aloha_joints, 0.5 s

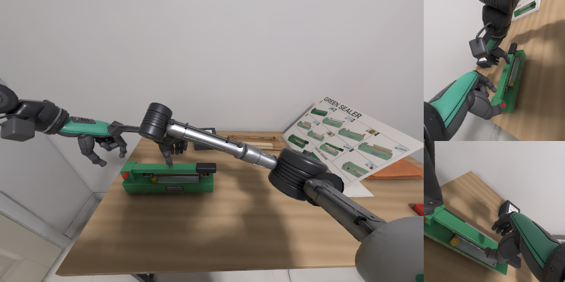R joints 76 12 -67 96 32 -103 74, 531 36 152, -1 -1 -100, 99 -17 -1, 45, tips 15 17 124, 21 77 125, 4 76 126, -12 76 122, -27 79 109. L joints 58 54 -30 110 85 -85 -14, 491 191 211, 0 0 -100, -56 83 0, 19, tips 15 -23 124, 16 -70 125, 7 -44 74, -10 -40 66, -22 -39 59. Torso joints 230. Base. Head -12 29. Camera 152 -17 496, 78 -18 -60, -20 -98 3
[1.008, 0.940, -0.525, 1.922, 1.478, -1.477, -0.243, 0.20, 0.015, -0.023, 0.124, 0.016, -0.070, 0.125, 0.007, -0.044, 0.074, -0.010, -0.040, 0.066, -0.022, -0.039, 0.059, 1.326, 0.217, -1.164, 1.683, 0.553, -1.803, 1.300, 0.46, 0.015, 0.017, 0.124, 0.021, 0.077, 0.125, 0.004, 0.076, 0.126, -0.012, 0.076, 0.122, -0.027, 0.079, 0.109, 0.230, 0.000, 0.000, 0.000, -0.204, 0.503]

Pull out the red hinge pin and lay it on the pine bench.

[1.084, 0.773, -0.603, 1.556, 1.632, -1.650, -0.924, 0.12, 0.015, -0.030, 0.123, 0.015, -0.063, 0.124, 0.007, -0.044, 0.073, -0.010, -0.040, 0.065, -0.021, -0.039, 0.058, 1.299, 0.209, -1.195, 1.654, 0.525, -1.756, 1.324, 0.47, 0.015, 0.017, 0.124, 0.021, 0.077, 0.125, 0.004, 0.076, 0.126, -0.012, 0.077, 0.122, -0.027, 0.079, 0.109, 0.230, 0.000, 0.000, 0.000, -0.204, 0.503]
